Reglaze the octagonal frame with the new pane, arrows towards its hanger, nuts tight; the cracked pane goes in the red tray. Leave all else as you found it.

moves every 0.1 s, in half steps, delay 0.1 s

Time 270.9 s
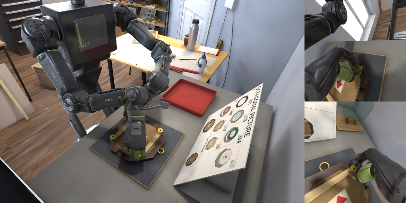C540 R492647349499600501502501400015t515531624i524562625m505561625r490540561l479540555e423623396 L484646398501600501598499519016t516470624i524439625m506438625r490460563l479461557e514599473

Lr500500497l500500498
Rr500501498l500501498 Ll500500498
Lr500499497l500500498
R500498502500486500500 L500498502500484500500t501477492i497512496m500511495l500499498
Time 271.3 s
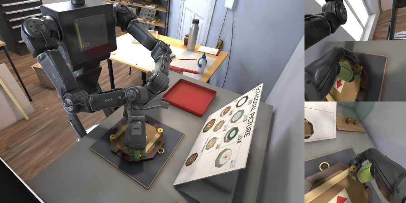C540 R492647349499600501502501400015t516531624i524562625m505561625r490541558l479541552e423623396 L484646398501600501598499519016t516470624i525439625m505439625r490460559l479460554e514599473

R500498502500460500500m500488495r499501499l500501499e468506476 L500498502500456500500t501482494i498509497m501509496r500499498
R500498502498434500500e441502453 L500498504498430500500l500499499
R498498502500418500500 L500500502498412500500m500510496r499499499l500499499
R498498502500412500500r500501499 L500500502500404500500t503479493i498510497m499512495e514528560
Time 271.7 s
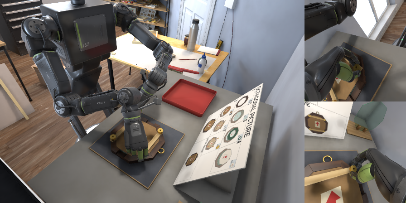C540 R492647349499600500536501407015t515531624i524562625m505561625r490542557l478542551e416624391 L484646398501600500584499554016t514469624i524439625m507437625r490459557l479459552e517602480

R498498502500410498500e444490456 L500500504500404500500t504477491i497511496m499513494r499499499l500499499
R498498502500410498500 L500500504500404500500t504474490i497513495m499515493r500498499
R498498502502410500500 L500500502500402500500e480538516
R500498502502408500500 L500500502500398500500m499515494
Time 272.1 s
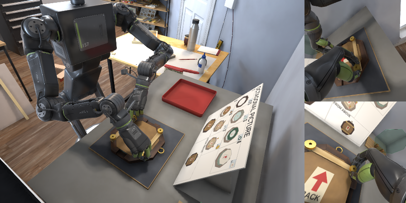C540 R492647349499600500586501449015t515532624i524562626m505561625r490542556l478542551e403622382 L484646398501600501529499596015t514469624i524440625m507438625r490457556l478458551e519607490

R500498502502402498500 L500500502500394500500
R498498502502396498500 L500500502500388500500
R498498502500394498500 L500498502500384500500
R500498502500396498500 L500498500500386498500
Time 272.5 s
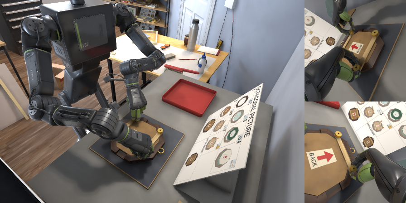C540 R492647349499600500598501520015t515532624i524562626m505561625r490542556l478542551e403614374 L483646398500600500451500587015t514469624i524440625m507438625r490457556l478458551e509617486

R500498504500404500500 L500496500500396498500e427514428
R500498504500424500500 L500496502500418498500e448498440
R500498504500446500500 L498496500500442500500e502456448
R500496504500470500500 L498496502500466500500t505474490i498511496e528442461
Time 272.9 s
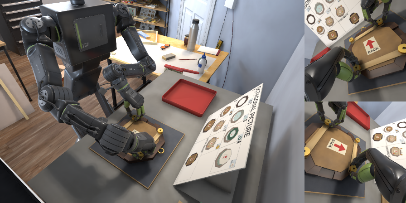C540 R492647348499600501568500573015t515531624i524562625m505561625r490542556l478542551e418600372 L483646397501600499407501537015t514469624i524440624m507438625r490457556l478458551e495621473

hold
L500496504502498500500
L500496502t504479493i498508497m498512495
Lt503482494i498507497m498510495
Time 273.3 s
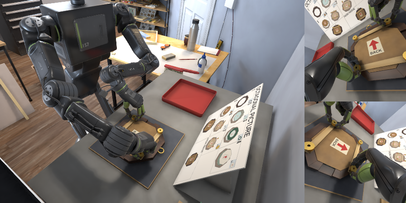C540 R492647348499600501561500579015t515531624i524562625m505561625r490542556l478542551e423595372 L483645397501600499404501527015t515469624i524440625m507438625r490457556l478458551e498614469

Li499507498
hold
R497496506
hold
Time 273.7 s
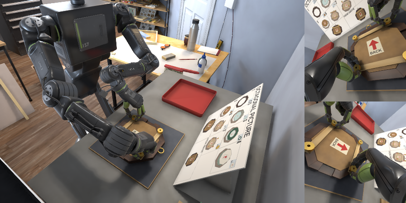C540 R492647348499600501561500579015t515531624i524562625m505561625r490542556l478542551e423595372 L483645397501600499404501527015t516470624i524440625m505438625r490457556l478458551e498614468

hold
R499496506t502522492i498487496m500489495 L500496500t502483495m500509497
Rt501509497i499495498m500495498 Lt501493498i499503499m500504499
Rt500499500i500501500m500501500 L500494500t500501500i500499500m500499500
R500496504500502500500t500498500i500503500m500503500 L500496500500504500500t500502500i500497500m500497500
R498496504500510500500t500496500i500505500m500505500 L498496502500510500500t500504500i500495500m500495500
